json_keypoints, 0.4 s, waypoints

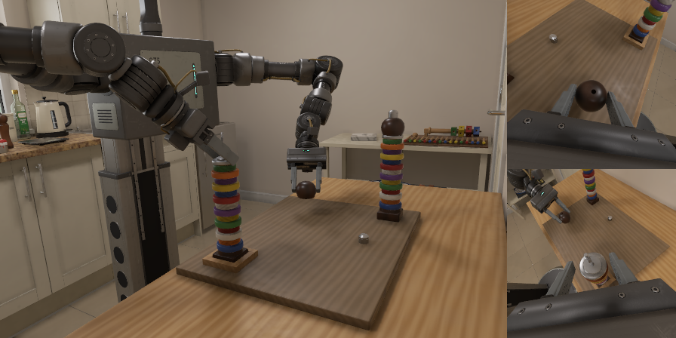R 486 -190 245, 24 68 -70, 94 -34 0, 64. L 482 133 97, 33 -64 -69, -89 -46 0, 55. Camera 989 -715 379, -61 76 -22, 78 62 -5
{"right": {"points": [456.4, -271.5, 328.5, 446.2, -176.4, 244.8, 524.8, -204.5, 245.0]}, "left": {"points": [441.7, 209.6, 179.7, 448.7, 115.6, 96.6, 515.0, 150.2, 96.7]}}

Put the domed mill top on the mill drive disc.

{"right": {"points": [456.6, -272.4, 328.7, 446.6, -177.3, 245.1, 525.1, -205.6, 245.2]}, "left": {"points": [442.8, 181.5, 210.6, 454.0, 90.1, 127.1, 511.7, 120.1, 127.3]}}
